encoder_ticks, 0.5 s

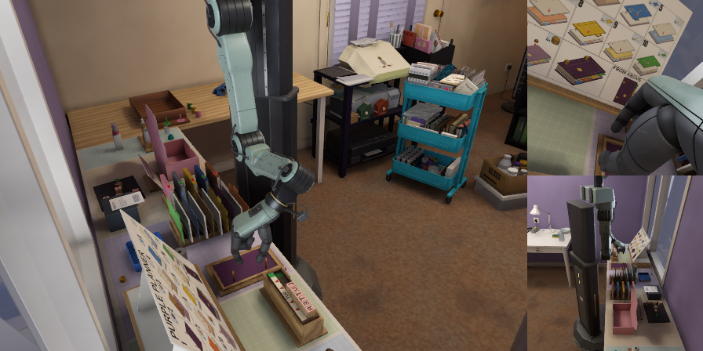R joints -49 6 100 -45 -107 91, 472 224 136, 13 -3 -99, 59 -80 10, 18, tips 20 30 148, 20 82 150, 8 52 89, -14 49 79. Torso joints 715. Base. Camera 1169 617 888, -77 -37 -52, -42 91 -4
1488,2121,3185,1535,832,3082,18,20,30,148,20,82,150,8,52,89,-14,49,79,715,0,0,2048

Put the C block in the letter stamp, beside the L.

1721,2048,3337,1677,810,2993,18,20,30,148,20,82,150,8,53,89,-14,49,79,715,0,0,2048
